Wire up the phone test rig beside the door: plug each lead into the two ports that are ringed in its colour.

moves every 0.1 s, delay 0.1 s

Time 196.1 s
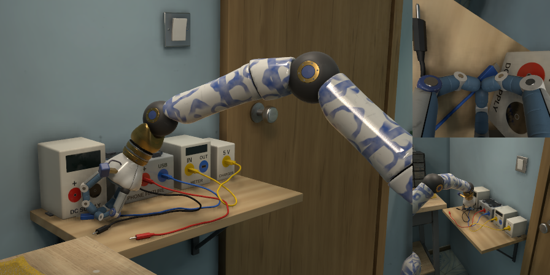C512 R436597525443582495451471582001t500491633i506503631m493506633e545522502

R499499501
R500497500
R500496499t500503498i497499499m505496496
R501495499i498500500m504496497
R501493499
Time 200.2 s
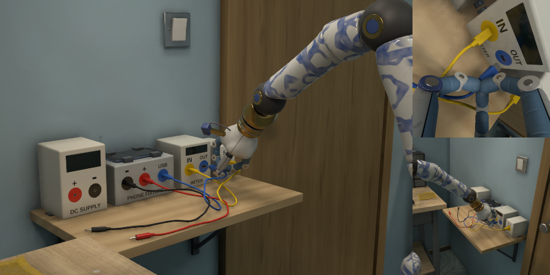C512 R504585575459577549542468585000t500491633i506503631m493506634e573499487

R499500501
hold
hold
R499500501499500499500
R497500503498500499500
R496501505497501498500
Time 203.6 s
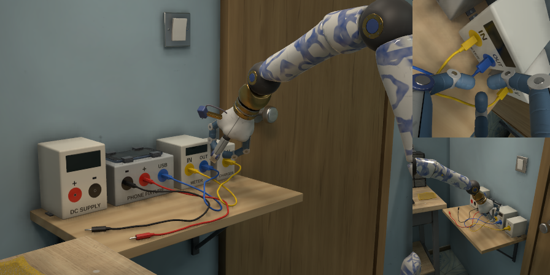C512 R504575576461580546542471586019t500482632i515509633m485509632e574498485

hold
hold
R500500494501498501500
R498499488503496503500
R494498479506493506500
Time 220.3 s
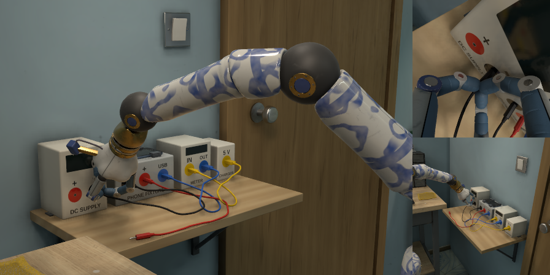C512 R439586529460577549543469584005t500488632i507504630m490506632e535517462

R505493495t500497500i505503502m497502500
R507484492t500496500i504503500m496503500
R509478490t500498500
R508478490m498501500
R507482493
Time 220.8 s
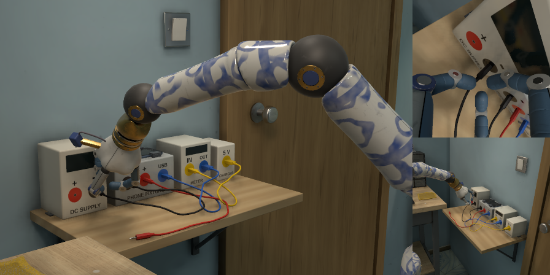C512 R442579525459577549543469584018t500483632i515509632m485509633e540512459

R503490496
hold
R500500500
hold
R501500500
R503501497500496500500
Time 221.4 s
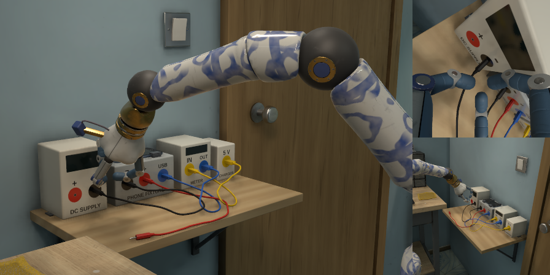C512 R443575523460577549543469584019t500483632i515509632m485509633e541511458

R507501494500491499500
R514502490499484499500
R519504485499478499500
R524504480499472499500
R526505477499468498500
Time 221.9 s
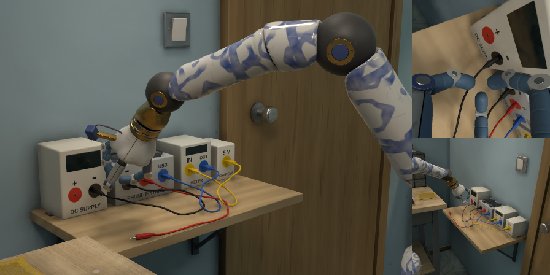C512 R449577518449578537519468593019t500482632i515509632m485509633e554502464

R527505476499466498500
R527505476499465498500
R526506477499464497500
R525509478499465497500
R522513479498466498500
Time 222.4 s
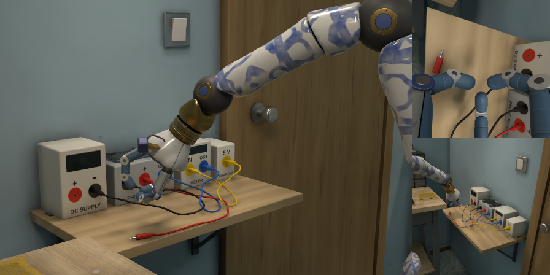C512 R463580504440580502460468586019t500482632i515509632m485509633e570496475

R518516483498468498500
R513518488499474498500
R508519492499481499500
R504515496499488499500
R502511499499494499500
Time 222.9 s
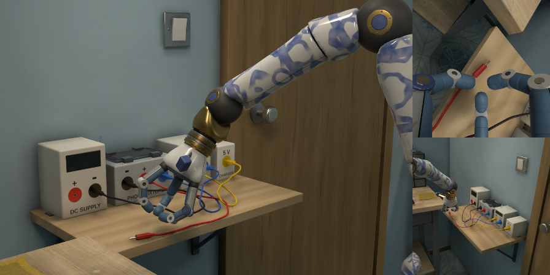C512 R471589497448582475426470560019t500482632i515509632m485509633e569499483

hold
R500501500
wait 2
R500500500
R498502500
R497503500
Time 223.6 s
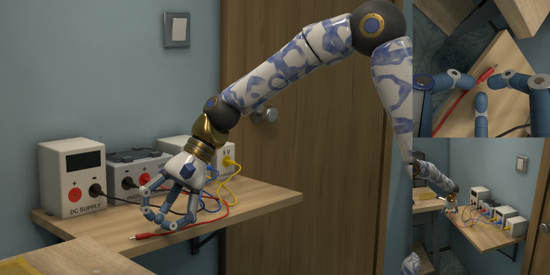C512 R471591496449582473424471558019t500482632i515509632m485509633e568500484

R496504499
R496504499500501500500
R496504499
R496504500
R497504500
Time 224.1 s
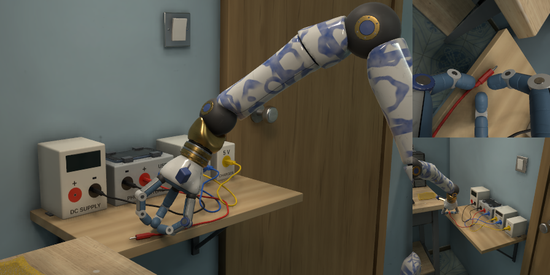C512 R469594496449582474424471558019t500482632i515509632m485509633e566501486

R497505500500501500500
R498505500
R498505501
R498504502
R497504502
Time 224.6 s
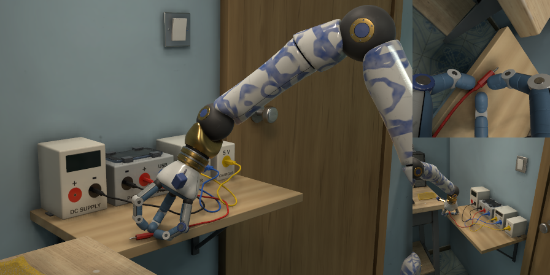C512 R467596496449582474424471559019t500482632i515509632m485509633e564502487

R497505502
R500500500
hold
hold
hold
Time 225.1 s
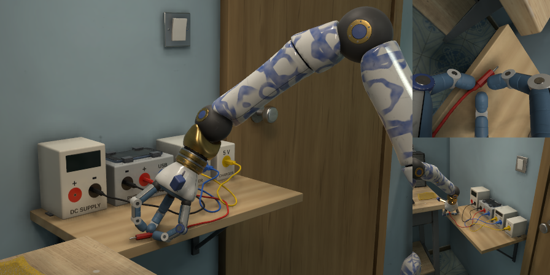C512 R467597497449582474424471559019t500482632i515509632m485509632e564502487

Rm498500501
hold
Rt500502500i498499500m500499501
R501501500t500505500i496497500m503497500
Rm504497500
R500502499t500504500i496497500m504497500
R499503499t500504500i496498500m504497500
R500503499t500504500i496498500m503497500
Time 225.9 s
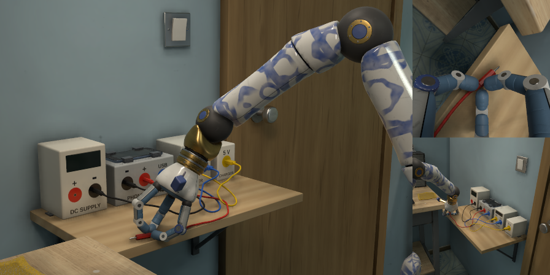C512 R467597497449582474425471559008t500488632i511506632m490507632e564502487

R500504500t500502500i501500500m504497500
Rt500500499i500499500m500499500
Rt500503498i496497498m503497498
R499504499t500504498i494496497m504496497
hold
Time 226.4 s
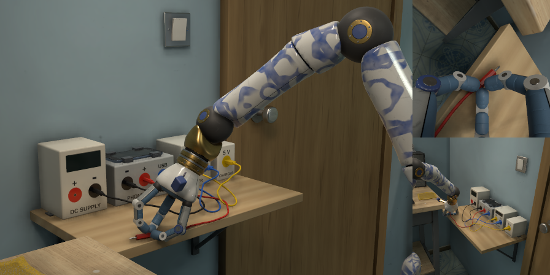C512 R467597497448582474425471559006t500489632i511506632m492506633e564502487

R499502499
R499501499
R499499500
R499498500
R500496500i500500501m503497497
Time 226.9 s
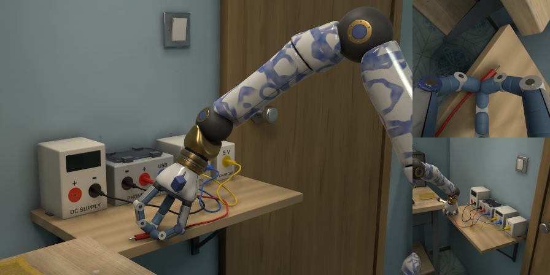C512 R467597497449582474424471559002t500490633i506503630m492506633e564502487

R500495500
R500494500
R500492500
R500489500
R500489500
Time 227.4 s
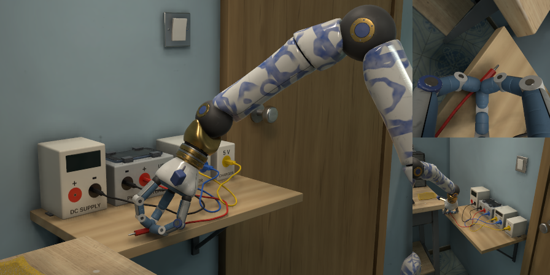C512 R467593497449582474424471559002t500490633i506503630m492506633e565501486

R500493500
hold
R500499500
hold
hold
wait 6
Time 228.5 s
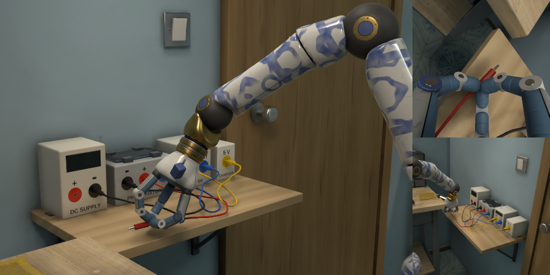C512 R467591497449582474424471559002t500490633i506503630m492506633e565501485

hold
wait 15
R499496501500502500500i498499500m504496496
R498492501500504500500t500505496i496498498m507495494
R496489501500508500500m507494494
R494487501500512501500
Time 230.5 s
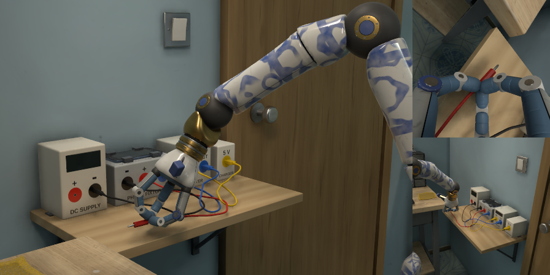C512 R466589497448582476427471562001t500490632i506503630m492506633e566500483

R493487502500516501500
R492487503500518501500
R490490504500519502500
R489492505500519502500
R488495505500519501500
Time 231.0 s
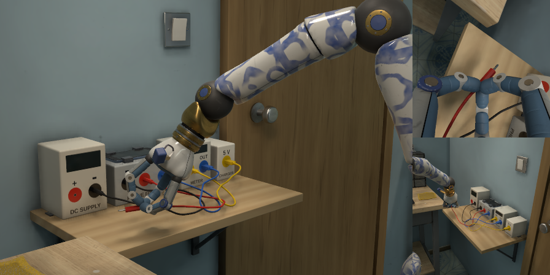C512 R462583499441581493450470581001t500491632i506503630m492506633e567498476

R486496505500520501500t500506497i496498498m508494494
R486498505501520502500
R486500506501520502500t500507496i495497497m509494493
R486501506500520501500t500508495i493496496m510493492
R486501506500520501500i493496495m511492491
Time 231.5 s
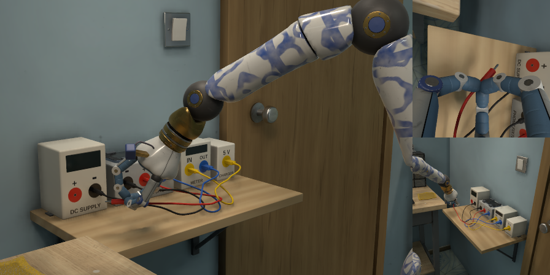C512 R455582503441579514482470593001t500491633i506503630m493506633e561499468

R486501506501519501500
R486502506501519501500t500508494
R486502507501520501500
R486502507501520501500
R484502507502520501500
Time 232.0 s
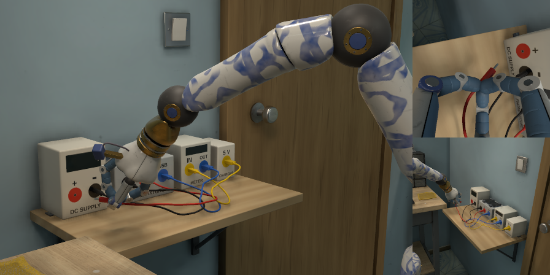C512 R447583506448578534515469594000t500491633i505503630m493506634e549504457

R483503508502518501500
R482503509501515501500
R482504511501511501500t500507495i494497496m509493492
R484504512501507501500i495497497m508493493
R487503510i494497496m509493492
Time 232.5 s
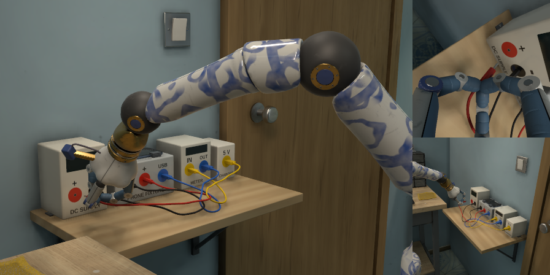C512 R438584512458577548540468586001t500491633i506503631m493506634e537515452

R491502508500501501500t500508494i493496495m510492491
R495501505
R498500502m511492491
hold
R500500500t500506496i495497497m508493494
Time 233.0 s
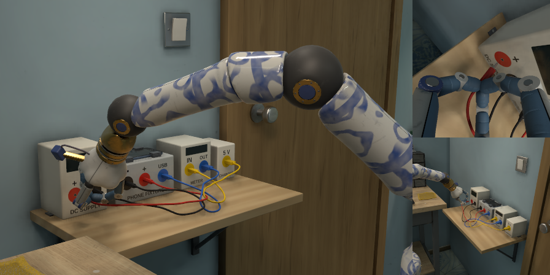C512 R435585515459577549542468585000t500491633i506503631m493506634e534517453

hold
hold
hold
hold
hold
hold
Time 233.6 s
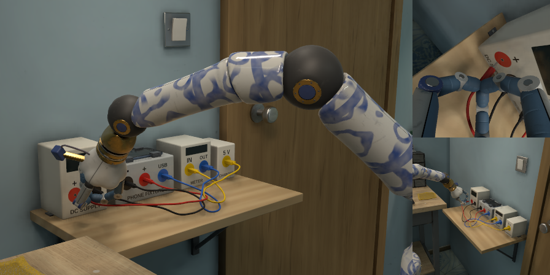C512 R435585515459577549542468585001t500491633i506503631m493506634e534517453

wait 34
R499500501500503500500
R498501502500506500500
R497501503500507500500
R498501503500507500500
hold
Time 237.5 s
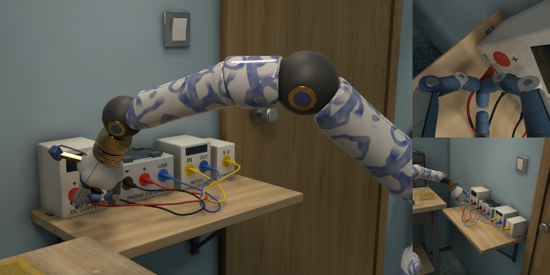C512 R434586516463577552548468582001t500491633i506503631m493506634e531521452

hold
hold
hold
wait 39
R499500502
R498500503
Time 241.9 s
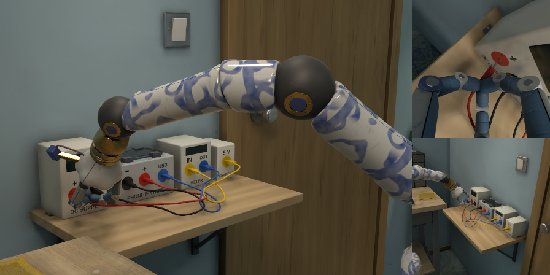C512 R434586516464577553550468580001t500491633i506503631m493506634e531521452

R497500504
R497500504
R496501504
R495500504
R496500504
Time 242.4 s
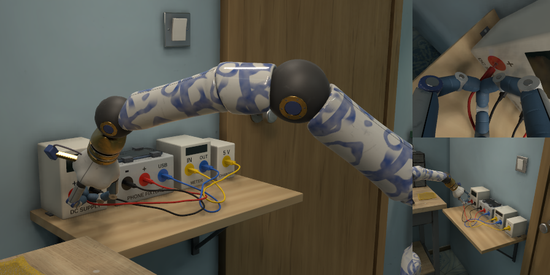C512 R432586518464577553550468580001t500491633i506503631m493506634e529523454

R496500505t500508495i494497496m509493492
R495500505i493496495m510492491
R495501506t500509494i492496494m511492490
R495501507
R495501508
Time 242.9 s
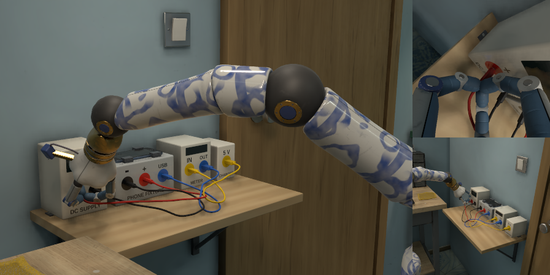C512 R430586520464577553550468581000t500491633i505503631m492506634e527525456

R495501507
R495501507
R495501507
hold
hold
hold
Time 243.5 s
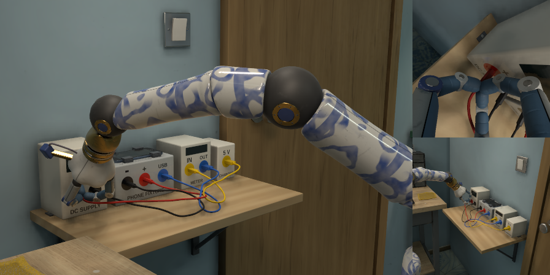C512 R430586520464577553550468581001t500491632i504503630m491506634e527526457

R497501506
R498501505t500506496i496497497m509493493
R499501504t500501498i501500500m503497496
R499501503t500495500i508504502m497501498
R500500502t500498500i506503503m498500499
R502498499t500492501i511507504m494503500
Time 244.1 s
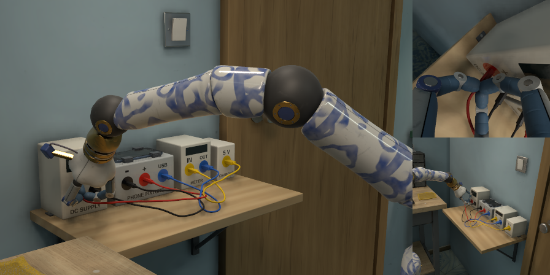C512 R430586520464577553550468580004t500488632i507504630m490506632e527525456

R505493495t500497500i505503502m497501500
R507484492t500495500i506503500m496502500
R509478490t500498500i502501500
R508478491
R507483493
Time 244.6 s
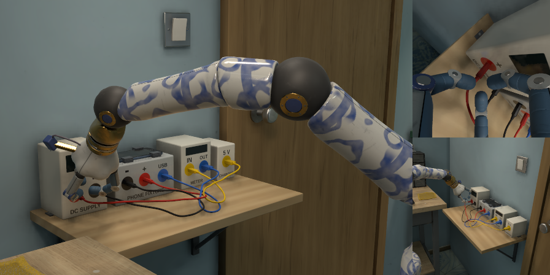C512 R433579517463576553550468581019t500482632i515509633m485508632e532520454

R504491497
R501496498
hold
R500500500
R501499500m499501500
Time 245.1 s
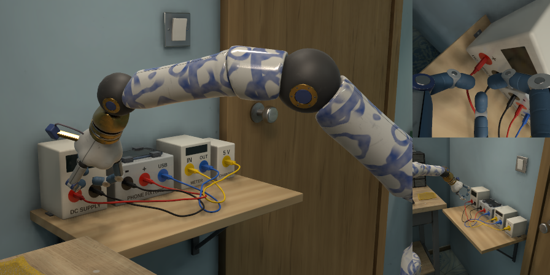C512 R434576515464577553550468580019t500482632i516509633m485509632e533519453

R503498499
R505496497501500500500t500498500i502501500m498501500
R509492494502500501500t500497500m498501500
R513489492502500501500m498501500
R516485489502500502500t500496500i503502500m496502500
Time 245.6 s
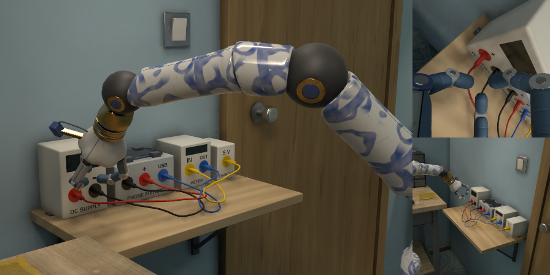C512 R438572513463575555550467580024t500480633i517510633m483510632e537515450

R518484488503500502500t500498500m498501500
R519483487504501502500t500495500i505503500m495503500
R519483487503501502500t500498500i502501500m498501500
R519484487503500502500t500494500i505503500m495503500
R520484487503500502500t500499500i502501500m499501500
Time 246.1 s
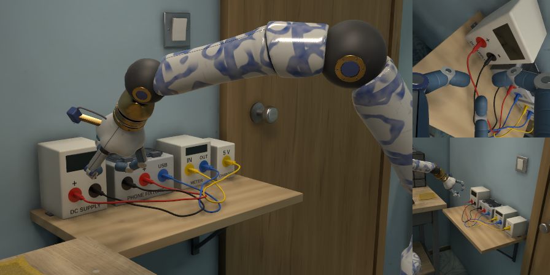C512 R448563506459570559552465578034t500475633i522512633m478513633e549507443

R519484487503500501500t500494500i506503500m494503500
R518484487503501501500t500499500i501501500m499501500
R517486489503501501500t500494502i505503502m494503502
R515487490503500502500m496502502
R511491494t500495503i504503503m496502503
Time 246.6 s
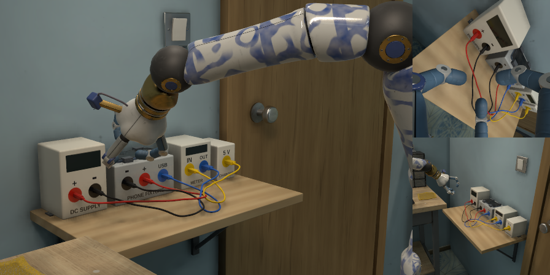C512 R457555500457565562553462576047t500468634i527516634m472516634e561501439

R507494496
R503498498501501500500i502501501
Ri501500500
hold
hold
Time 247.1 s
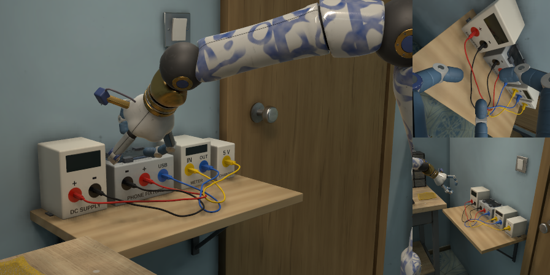C512 R459554499457564564554462575053t500465636i530517636m470517636e563500438

hold
hold
hold
R500499500
hold
